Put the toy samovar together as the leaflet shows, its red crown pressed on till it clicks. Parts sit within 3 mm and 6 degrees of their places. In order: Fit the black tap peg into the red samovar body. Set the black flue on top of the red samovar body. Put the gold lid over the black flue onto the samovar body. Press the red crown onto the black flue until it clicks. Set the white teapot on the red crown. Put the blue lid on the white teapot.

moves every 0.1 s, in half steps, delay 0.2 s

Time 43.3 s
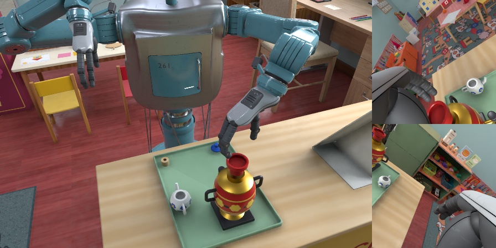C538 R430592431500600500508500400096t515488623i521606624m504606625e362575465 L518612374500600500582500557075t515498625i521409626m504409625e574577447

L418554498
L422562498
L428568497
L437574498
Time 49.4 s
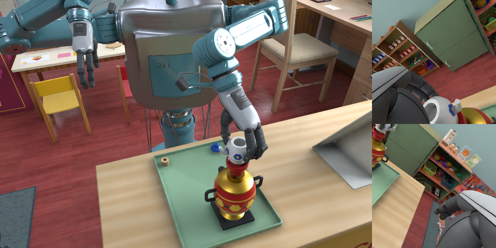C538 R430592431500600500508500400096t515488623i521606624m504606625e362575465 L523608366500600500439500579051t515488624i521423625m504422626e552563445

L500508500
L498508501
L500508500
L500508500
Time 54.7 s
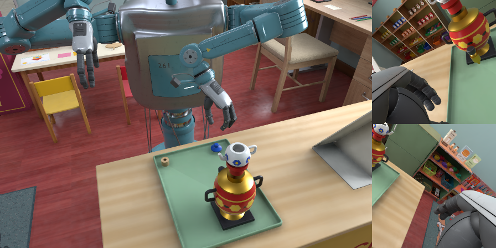C538 R430592431500600500508500400096t515488623i521606624m504606625e362575465 L519644428500600500419500559031t515476625i521431625m504430625e564568446

L500546504e494530492
L499530503e491518495
L500518500
L500508500
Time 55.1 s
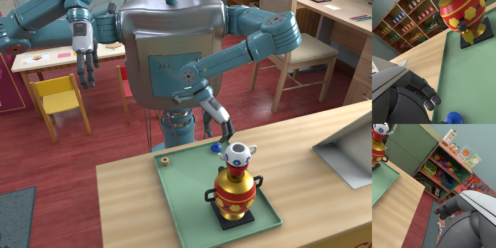C538 R430592431500600500508500400096t515488623i521606624m504606625e362575465 L518654429500600500419500558031t515476625i521431625m504430625e562575444

hold
hold
L502508499t500496500i500502500m500503500
L502516499t500494500i500504500m500505500
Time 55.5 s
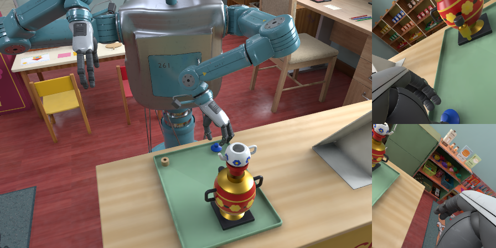C538 R430592431500600500508500400096t515488623i521606624m504606625e362575465 L518656429500600500419500558031t515476625i521431625m504430625e561575444

L502522499t500494500m500505500
L500520500t500495500i500504500m500505500
L500514500t500495500i500504500m500505500
L500508500t500495500i500504500m500505500
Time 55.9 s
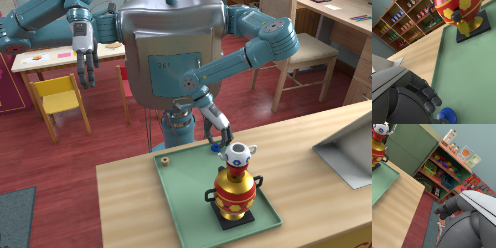C538 R430592431500600500508500400096t515488623i521606624m504606625e362575465 L519660429500600500419500558019t515469625i521436625m504436625e561578443

L500504500t500495500i500504500m500505500
Lt500495500i500504500m500505500
Lt500497500i500504500m500505500
Lt500500499i500505500m500500499
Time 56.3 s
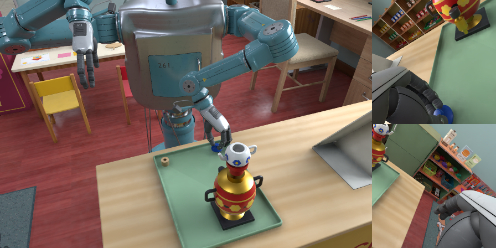C538 R430592431500600500508500400096t515488623i521606624m504606625e362575465 L519661429500600500419500558009t515465625i521440625m504441626e561579443

Li500505500m500499499
Lt500495499i500501500m500503499
Lt501489497i500502498m500505499
hold
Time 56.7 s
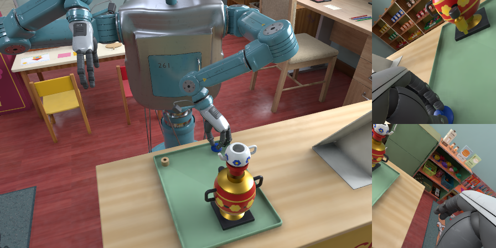C538 R430592431500600500508500400096t515488623i521606624m504606625e362575465 L519661429500600500419500558009t515466624i521443626m504441625e561579443

Lt500489497i500505498m500505498
L500492500
L500482500m501506498
L500468496
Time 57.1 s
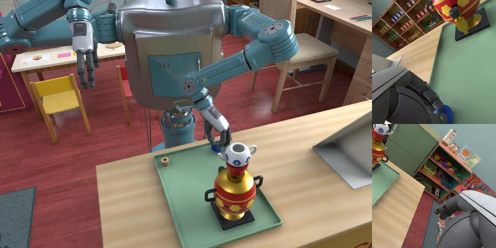C538 R430592431500600500508500400096t515488623i521606624m504606625e362575465 L519659429500600500419500558005t516463624i522444625m503442626e561578443

L501454488
L502440475500502500500
L503428463e513450514
L504422452500504500500e512448517
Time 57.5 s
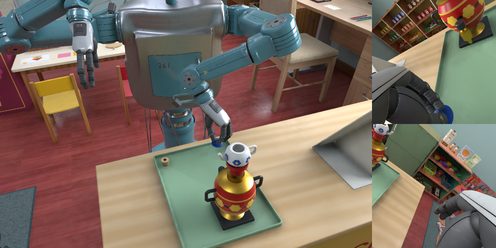C538 R430592431500600500508500400096t515488623i521606624m504606625e362575465 L519651426500600500419500559006t516463624i522444625m504442626e563573445

L503418444500506500500
L505420438500508500500
L506422436500506500500
L504424432500506500500
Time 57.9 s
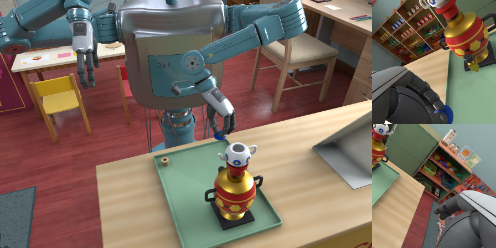C538 R430592431500600500508500400096t515488623i521606624m504606625e362575465 L520633415500600500421500562006t516463624i522444625m504442626e566563448

L506426431500508500500i499503499m500507497
L505428429498508501500e490476507
L506432427498508501500e480474505
L505434423
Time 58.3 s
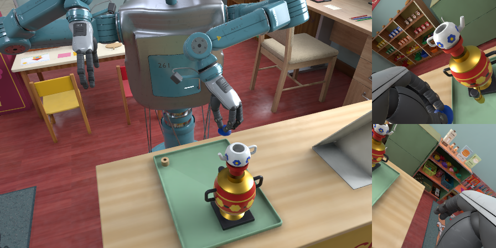C538 R430592431500600500508500400096t515488623i521606624m504606625e362575465 L521617400500600501424499566006t516463624i521443625m504442626e566557450

L506434422497506499500t499490497i500504498m501507496
L505438421497508499500t499489496i500505498m501508496
L507444420500506500500t499487496i499506498
L506456422500504500500
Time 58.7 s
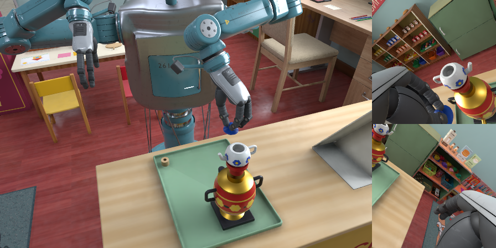C538 R430592431500600500508500400096t515488623i521606624m504606625e362575465 L522603383500600500428500569005t516463624i521444624m504442626e559555449

L503470430497504499500
L504490446
L503510463
L502516479t499490496i500504498
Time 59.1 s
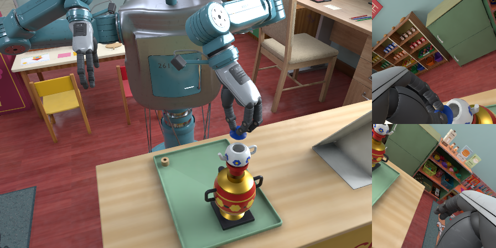C538 R430592431500600500508500400096t515488623i521606624m504606625e362575465 L523596369500600501430500571005t516463625i521444625m504442626e547558447

L501514493t498492497i500503499m501507497
L499508498
hold
hold
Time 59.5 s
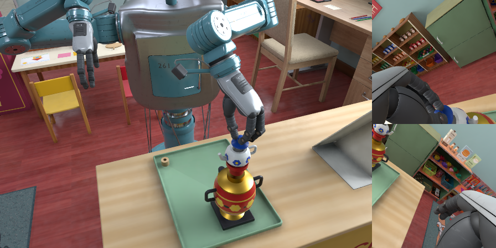C538 R430592431500600500508500400096t515488623i521606624m504606625e362575465 L523599366500600500430500571006t516463624i521444625m504442626e545560446

hold
L499500503501500497500
L497504503502500495500
L495508504502500495500
L498510501
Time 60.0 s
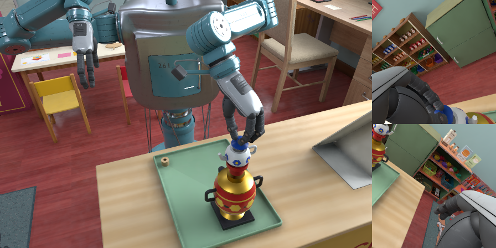C538 R430592431500600500508500400096t515488623i521606624m504606625e362575465 L523599366502600500430501571006t516464624i521444625m504442626e544560445

L500510500
L500510500
L500510500
L500510500
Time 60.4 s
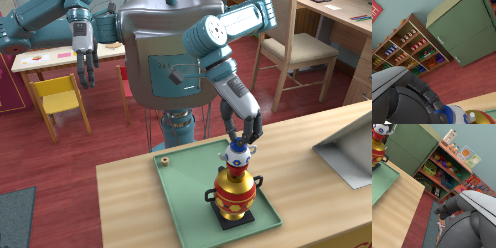C538 R430592431500600500508500400096t515488623i521606624m504606625e362575465 L523601367503600501430502571006t516464624i521444625m504442626e544561445

L500508500
hold
Lt498490497m500508496
Lt499488496i500504499
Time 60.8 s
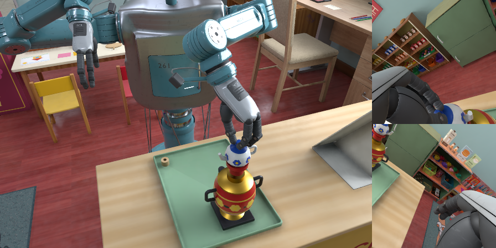C538 R430592431500600500508500400096t515488623i521606624m504606625e362575465 L523603367503600501430502571006t516463624i521444625m504443626e545562445

Lt499487496
L500502500t499494498i500502499m500504498
L500500500t500501500i500499500m501500500
L500498500m501499500
Lt500502500i500498500m501498500
L500492500t500502500i500497500m500498500
L500480500t500503500i500497500m500497500
